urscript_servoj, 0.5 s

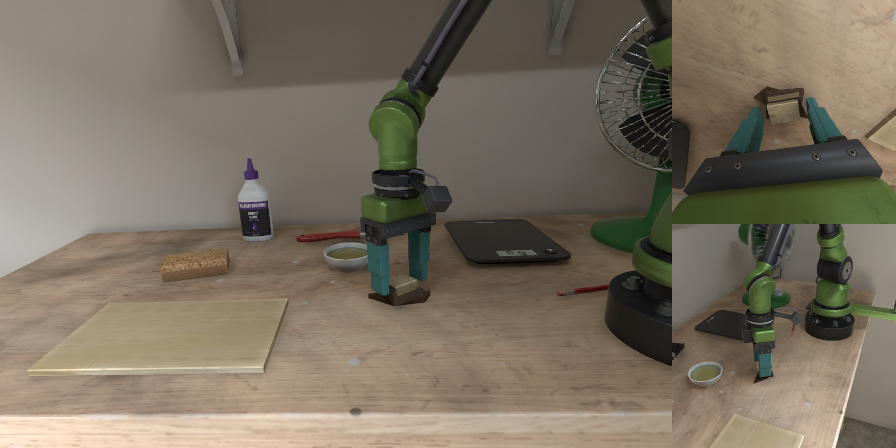R joints 19 22 1 124 -11 40 25, 322 -107 34, 0 0 -100, 80 60 0, 61. Camera 366 444 284, 7 -95 -29, -100 -6 -6
servoj([0.3335, 0.3853, 0.0144, 2.1585, -0.1883, 0.6937, 0.4362])
rq_move(90)

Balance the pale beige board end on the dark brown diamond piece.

servoj([0.3289, 0.2264, 0.0092, 2.1094, -0.2512, 0.9389, 0.3607])
